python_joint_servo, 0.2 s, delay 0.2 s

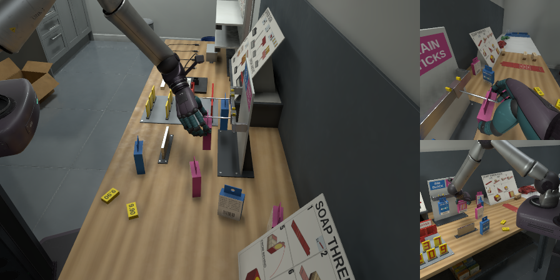R joints -15 57 -2 85 116 -57 4, 641 -34 172, 55 -22 -80, -36 -93 1, 64, tips 14 8 124, 21 87 125, 4 87 125, -12 82 122, -28 84 109. Torso joints 822. Camera 382 -717 702, 29 72 -63, 94 -34 4
arm.servo_j([-0.256, 0.999, -0.027, 1.485, 2.021, -0.993, 0.069])
arm.gripper.move(0.064)
arm.move_thumb(0.014, 0.008, 0.124)
arm.move_index(0.021, 0.087, 0.125)
arm.move_middle(0.004, 0.087, 0.125)
arm.move_ring(-0.012, 0.082, 0.122)
arm.move_little(-0.028, 0.084, 0.109)
torso.move(0.822)

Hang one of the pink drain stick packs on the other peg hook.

arm.servo_j([-0.187, 1.084, -0.010, 1.288, 2.035, -1.014, -0.064])
arm.gripper.move(0.049)
arm.move_thumb(0.015, 0.028, 0.123)
arm.move_index(0.021, 0.074, 0.124)
arm.move_middle(0.004, 0.079, 0.124)
